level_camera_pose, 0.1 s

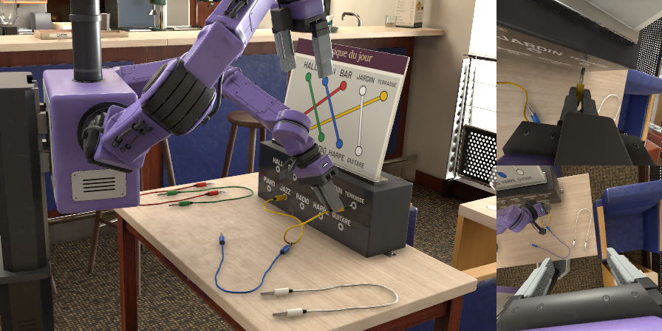R 109 163 1133, 22 97 11, 56 -4 -83, 94. L 216 520 1372, 51 86 -5, 50 -34 -80, 12. Base. Camera 644, 1 30 95, 100 -3 0
R527541533522597511556496417094 L554630593551586495550466420012 B500500500

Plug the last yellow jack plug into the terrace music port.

L555630594551586495550466420000
